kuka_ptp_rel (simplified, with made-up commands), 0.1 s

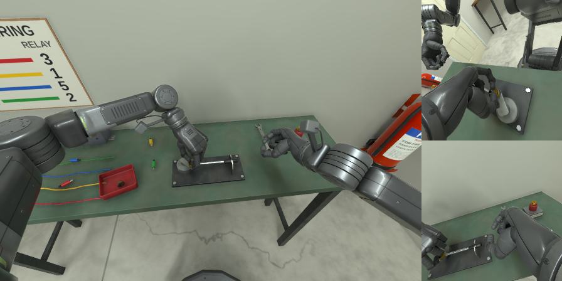R joints 35 57 -41 132 -147 56 -77, 455 -136 1002, 26 72 -64, 94 -34 0, 5, tips 17 33 106, 18 62 108, 7 44 74, -10 41 66, -21 39 59. L joints 82 29 -88 78 120 -78 -82, 447 73 923, -1 -1 -100, 57 82 -1, 1, tips 20 -33 107, 26 -55 106, 7 -45 63, -10 -43 56, -22 -42 51. Torso joints 314. Head 2 45. Camera 86 3 1406, 69 2 -72, 3 -100 0

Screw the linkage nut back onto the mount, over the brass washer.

R: GRIP(5.0)
L: PTP_REL {A1 -0.13, A2 1.49, A3 0.01, A4 2.14, A5 -1.15, A6 3.07, A7 4.82}
L: GRIP(5.6)
L: SET_thumb({thumb_x 0.0, thumb_y 1.2, thumb_z 0.2})
L: SET_index({index_x 0.5, index_y -1.3, index_z -0.1})
